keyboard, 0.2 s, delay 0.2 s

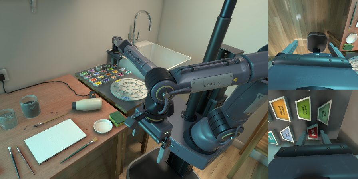R -99 694 1427, -3 100 6, -77 -6 63, 50. L 87 442 363, 0 100 0, -60 0 80, 110. Base. Camera 720, 6 55 83, 99 -10 0

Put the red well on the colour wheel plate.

R> a1 x18
